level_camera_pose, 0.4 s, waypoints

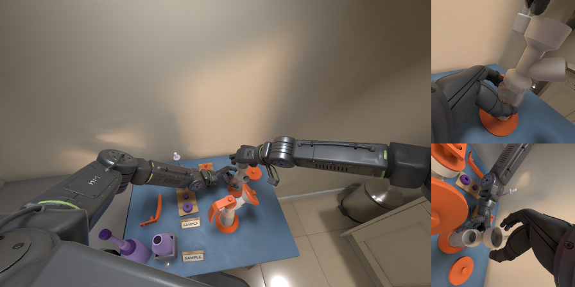R 105 528 359, 11 93 36, -96 0 27, 54, tips 13 6 104, 20 73 106, 6 73 105, -8 33 54, -19 34 49. L 98 669 367, 82 50 -28, -33 1 -95, 44, tips 15 -7 104, 22 -63 106, 6 -64 104, -8 -36 47, -18 -35 43. Base. Camera 728, 0 76 65, 100 0 0
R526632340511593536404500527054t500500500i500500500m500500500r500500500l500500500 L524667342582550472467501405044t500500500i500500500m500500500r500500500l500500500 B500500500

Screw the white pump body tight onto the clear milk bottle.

R526629341503599515401501512055r500500501l501499501 L524669342582550472467500405029t499459488i495527490m499514496r500501501
